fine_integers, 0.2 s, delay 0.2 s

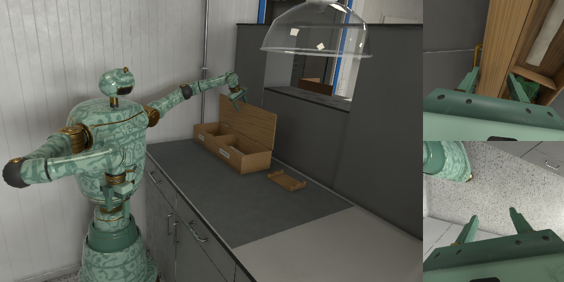R 425 -342 1040, -1 0 -100, 100 -1 -1, 68. L 404 759 1209, 26 42 -87, -46 -74 -49, 61. Base. Camera 1119 -976 1644, -44 83 -34, 87 48 5
42457,-34175,103999,-22268,-22070,51,6835,40441,75864,120920,-25376,7249,-1850,6120,0,0,0

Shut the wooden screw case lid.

42453,-34210,104003,-22269,-22072,41,6835,39386,74194,120890,-25577,7307,-1786,6070,-16,9,0
